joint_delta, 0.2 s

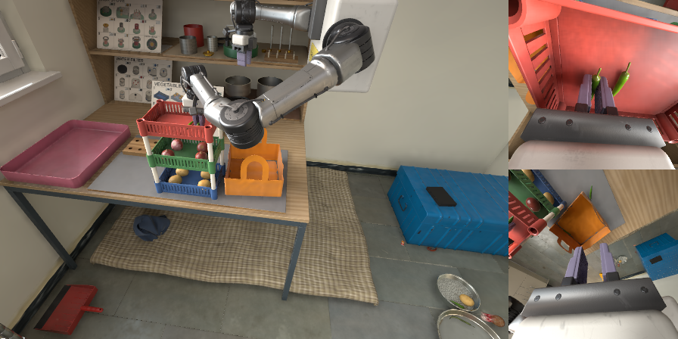R joints 90 32 -83 130 95 -96 -52, 357 -82 497, 0 0 -100, -49 -87 0, 24. L joints 61 32 -71 99 67 -96 146, 515 135 330, 0 0 -100, 99 -11 0, 10. Torso joints 534. Base. Camera 307 997 813, -1 -77 -63, -100 -2 4

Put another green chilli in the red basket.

L493499497499491507498497 B500500500
